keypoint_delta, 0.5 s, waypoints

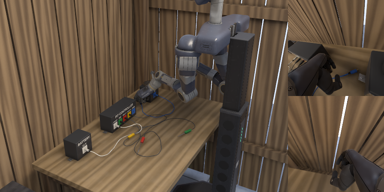R 285 915 2143, -35 88 31, 65 0 76, 11, tips 17 29 106, 17 66 108, 7 43 74, -10 40 66, -21 39 59. L -25 1000 1948, -7 96 27, 96 -1 27, 11, tips 18 -29 106, 17 -65 108, 6 -43 74, -10 -40 66, -22 -39 60. Base. Camera 1048, 0 44 90, 100 1 0

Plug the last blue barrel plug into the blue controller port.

R500500500497500497502500504i500500500m500500500r500500500l500500499 L493539523503482543493482548t500500500i500500500m500500500r500500500l501500500 B500500500
